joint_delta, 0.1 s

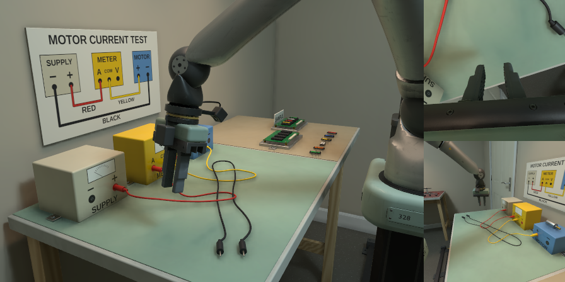R joints 24 35 -40 105 42 45 -67, 377 -427 98, 20 -8 -98, 34 94 0, 26. Torso joints 471. Base. Camera 881 -62 363, -84 -46 -28, -48 88 -1

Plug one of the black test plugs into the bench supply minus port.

R494475527528487504376500 T499
